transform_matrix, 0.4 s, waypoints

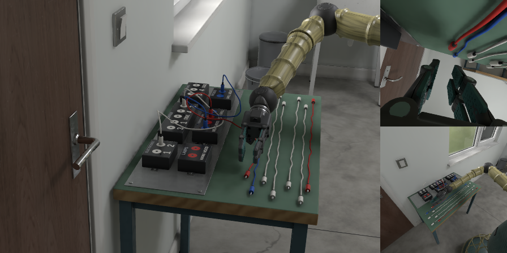R 757 70 69, 20 93 -31, -98 21 0, 28. Camera 845 1581 802, 5 -91 -40, -100 -6 2
matrix: -0.065 -0.978 0.196 0.757 -0.300 0.207 0.931 0.070 -0.952 0.002 -0.307 0.069; gripper: 0.028

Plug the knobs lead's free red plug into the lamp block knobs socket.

matrix: -0.069 -0.977 0.203 0.757 -0.305 0.214 0.928 0.069 -0.950 0.002 -0.313 0.064; gripper: 0.020
